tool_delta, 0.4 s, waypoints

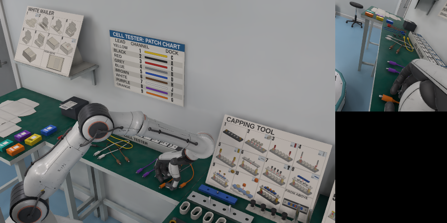R -23 979 1114, -19 97 -13, -60 0 80, 9, tips 24 45 155, 25 89 157, 9 62 105, -14 57 94, -30 55 84. Base. Camera 983, 0 49 87, 100 1 0

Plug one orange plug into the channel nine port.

R498500508500500500499t500501500i500498500m500500500r500500500l500500500
